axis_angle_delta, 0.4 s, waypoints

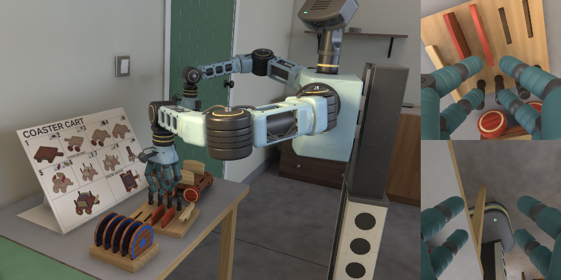R 561 -223 158, 1 -1 -100, -30 -95 0, 47, tips 19 -32 131, 19 32 131, -19 31 131, -19 -31 131. L 466 255 105, 0 -1 -100, 95 -32 0, 14, tips 19 15 131, 19 -15 131, -19 -15 131, -19 15 131. Base. Camera 91 1117 533, 26 -92 -28, -96 -28 5

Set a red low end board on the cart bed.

right position: 0.0 0.0 0.0; gripper: 4.7; index: 0.0 0.0 0.0; middle: 0.0 0.0 0.0; ring: 0.0 0.0 0.0
left position: 0.1 3.1 -1.9; rotation: 0.03 0.02 1.00 17.0; thumb: 0.0 0.0 0.0; index: 0.0 0.0 0.0; middle: 0.0 0.0 0.0; ring: 0.0 0.0 0.0
base: 0.0 0.0 0.0
